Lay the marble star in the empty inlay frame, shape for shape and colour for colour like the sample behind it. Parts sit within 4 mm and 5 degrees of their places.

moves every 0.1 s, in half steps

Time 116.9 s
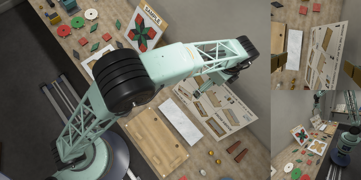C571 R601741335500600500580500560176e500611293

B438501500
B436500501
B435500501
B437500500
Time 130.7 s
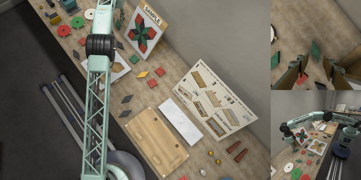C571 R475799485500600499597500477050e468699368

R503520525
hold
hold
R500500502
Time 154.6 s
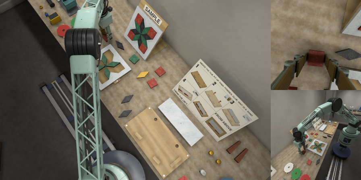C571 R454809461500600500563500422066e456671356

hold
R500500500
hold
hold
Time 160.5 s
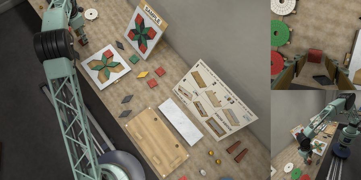C571 R412800452501600499567499425066e433663349

hold
hold
hold
R500522500500502500500
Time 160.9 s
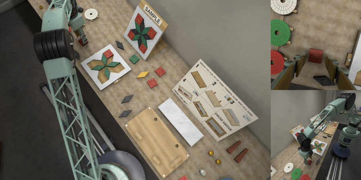C571 R412801452500600500567500426066e432663349

R500540502500506500500
R500544502
R500526500
R500510500
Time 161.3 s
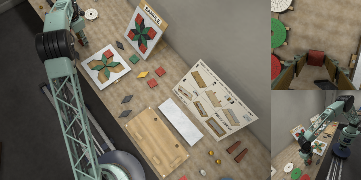C571 R412808452500600500565500424066e432667351

hold
hold
R500500500500500500478
hold
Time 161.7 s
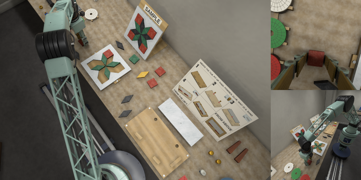C571 R412808452500600500565500424059e432667351

hold
hold
hold
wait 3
R500480500
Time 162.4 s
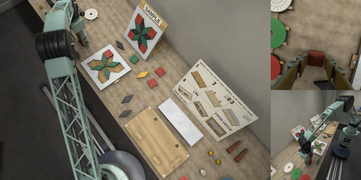C571 R412808452500600500565500424053e432667351

R501458496500496500500
R507444483500478500500
R513446468500458500500
R520462451498448500500
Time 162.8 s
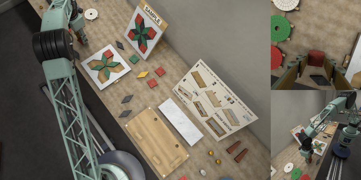C571 R413799449500600501576500435053e433659346

R524474440498446500500
R528492434498446500500
R530496433496446499500
R530498433496446499500
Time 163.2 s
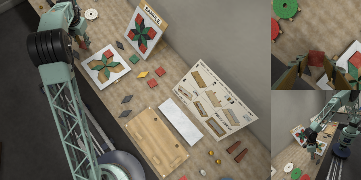C571 R419796436500600502595501470053e437647337

R528498432496446499500
R526498432496446499500
R528498432496446497500
R528500434496446497500
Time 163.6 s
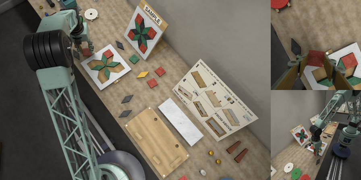C571 R425796422500600501600500510053e440638329

R528502432496446499500
R528506434496446499500
R527512438496448499500
R519516457498458500500
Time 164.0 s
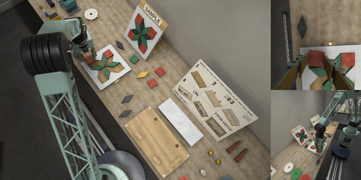C571 R430797408500600501588500548053e443631323

R509522477498470500500
R502514492496484499500
hold
hold
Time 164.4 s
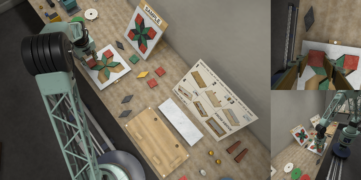C571 R432801405500600499580501560053e443632323

hold
R502502500
R502504500
R502508500
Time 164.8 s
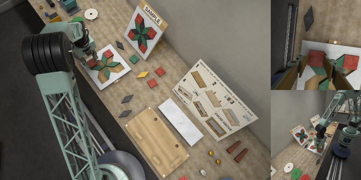C571 R432801405500600499580501560053e443632324

R500510500
R500510500
R500510498
R500514498
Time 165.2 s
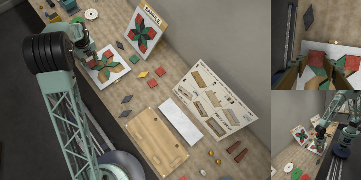C571 R432804405500600499580501560053e443633325

R498516500502500500500
R498512500
hold
R500500500500500500500
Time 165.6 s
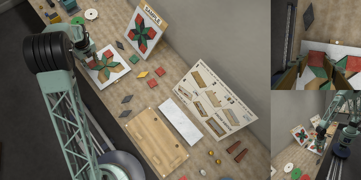C571 R432805405500600500580500560053e443634326

hold
R500500502500500500515
R500500502500500500510
hold
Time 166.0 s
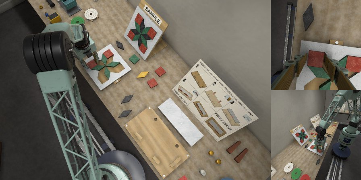C571 R432806405500600500580500560063e443634326

hold
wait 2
R502480498
R509460498500500500503
R542452494
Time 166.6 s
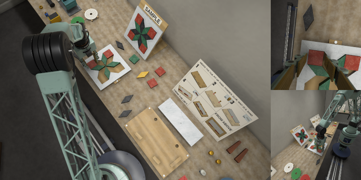C571 R432801405500600500580500560063e444632323

R577462493
R602478490
R606490489
R609502487498498500500
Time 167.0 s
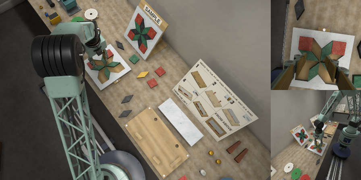C571 R451796403499600501580500560066e455627319

R609502487
R609502487
R608502489
R608500489
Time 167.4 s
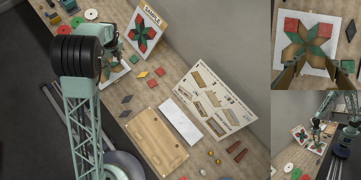C571 R474796400498600500580501561066e468627318

R606500489
R608500489501498496500
R606502489
R608502489
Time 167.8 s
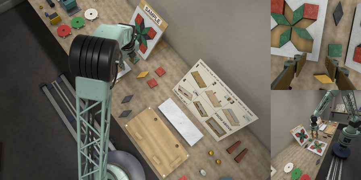C571 R496796397498600500579501561066e481627317

R608502489
R609500487
R607502487
R607502487
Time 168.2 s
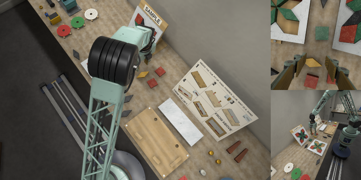C571 R516796395498600500579501561066e493629315

R608502489499498496500
R609504487
R604510490
R577516491
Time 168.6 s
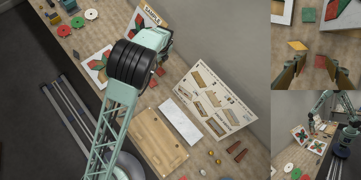C571 R541797392498600500578501562066e506632314

R548522495
R519516498
hold
hold
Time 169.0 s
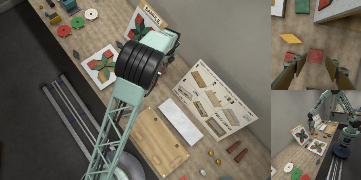C571 R548800391499600500578501562066e510635315

hold
hold
R500522500
R502542500
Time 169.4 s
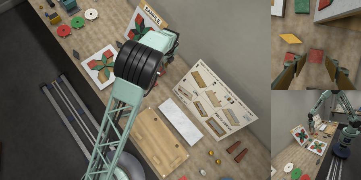C571 R548801391500600500578500562066e510635316

R502546502
R500528500
R500510500
hold
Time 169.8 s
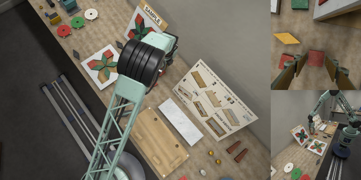C571 R548808391500600500578500562066e511638319

R500500500
R500500500500500500478
hold
hold
